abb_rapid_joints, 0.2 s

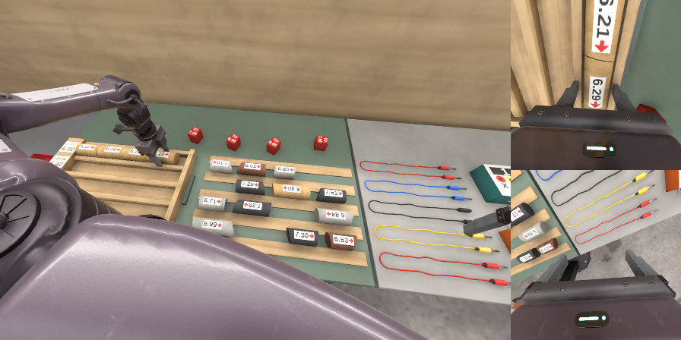R joints -16 127 12 117 -66 28 132, 408 -368 257, 0 0 -100, -1 -100 0, 110. L joints 91 86 -115 85 -65 2 18, 372 553 44, 0 0 -100, 95 32 0, 63. Torso joints 779. Base. Head 26 57. Camera 117 32 653, 49 24 -84, 43 -90 0
T_ROB_R: MoveAbsJ [-15.9,127.0,11.5,116.6,-65.7,27.6,132.2], vmax, fine, tool0;
T_ROB_R: g_MoveTo 110.0;
T_ROB_L: MoveAbsJ [90.6,85.8,-115.4,84.7,-65.1,2.5,18.2], vmax, fine, tool0;
T_ROB_L: g_MoveTo 62.9;
Set_torso [779.2];
Set_base [0.0,0.0,0.0];
Set_head [25.8,56.9];

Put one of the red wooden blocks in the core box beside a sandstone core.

T_ROB_L: MoveAbsJ [90.9,86.1,-115.0,84.9,-65.6,2.4,18.0], vmax, fine, tool0;
Set_base [0.0,-0.1,0.0];
